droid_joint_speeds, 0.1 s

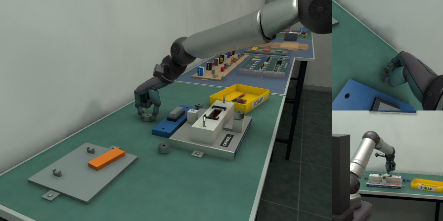R joints 0 57 -5 53 20 36 -25, 793 10 17, 0 0 -100, 98 19 0, 12, tips 15 26 125, 16 63 126, 6 44 74, -10 40 66, -21 39 60. Torso joints 556. Camera 269 613 346, 56 -75 -36, -80 -60 0

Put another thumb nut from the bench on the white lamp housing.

[0.00, -0.02, 0.00, 0.01, 0.00, 0.01, 0.00, 1.00, 0.004, 0.059, -0.018, 0.007, -0.051, -0.018, 0.000, 0.000, -0.016, 0.001, 0.003, -0.017, -0.001, 0.001, -0.010, 0.000]
